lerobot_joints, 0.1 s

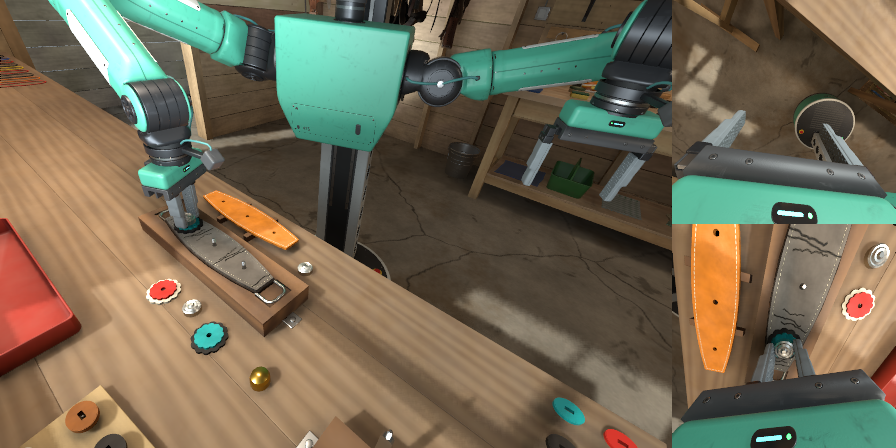R joints 119 34 -128 109 -72 63 150, 546 -170 64, 0 0 -100, 100 5 0, 27. L joints 6 106 8 118 110 -94 29, 415 474 216, 0 0 -100, 0 -100 0, 110. Torso joints 569. Base. Camera 938 207 430, -78 -16 -60, -27 96 8
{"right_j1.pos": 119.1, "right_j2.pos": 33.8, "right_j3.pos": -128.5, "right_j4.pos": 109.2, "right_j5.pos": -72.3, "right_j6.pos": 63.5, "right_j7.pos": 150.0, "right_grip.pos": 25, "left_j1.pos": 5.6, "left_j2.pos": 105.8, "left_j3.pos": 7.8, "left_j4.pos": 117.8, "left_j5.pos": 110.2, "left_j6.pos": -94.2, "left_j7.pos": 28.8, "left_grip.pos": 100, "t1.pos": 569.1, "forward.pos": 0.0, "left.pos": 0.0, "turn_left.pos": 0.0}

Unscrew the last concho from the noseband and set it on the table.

{"right_j1.pos": 117.0, "right_j2.pos": 34.8, "right_j3.pos": -125.7, "right_j4.pos": 108.8, "right_j5.pos": -73.5, "right_j6.pos": 66.0, "right_j7.pos": 119.3, "right_grip.pos": 0, "left_j1.pos": 5.6, "left_j2.pos": 105.7, "left_j3.pos": 7.7, "left_j4.pos": 117.8, "left_j5.pos": 110.2, "left_j6.pos": -94.2, "left_j7.pos": 28.8, "left_grip.pos": 100, "t1.pos": 569.4, "forward.pos": 0.2, "left.pos": 0.1, "turn_left.pos": 0.0}
